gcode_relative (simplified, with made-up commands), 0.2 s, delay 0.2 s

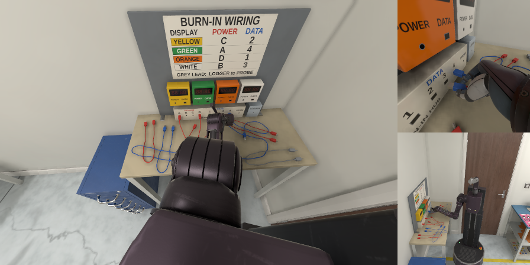R 31 -636 44, 23 -59 -77, -93 -37 1, 5, tips 11 27 104, 13 51 105, 5 37 55, -8 36 49, -18 35 44. Base. Head -78 52. Camera 65 -76 605, 13 -60 -79, -98 -21 0

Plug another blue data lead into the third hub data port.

G91 G1 X0.6 Y0.1 Z0.3 A0.3 B0.1 C-2.8 S0.0
M100 (little) 0.5 -1.0 0.6
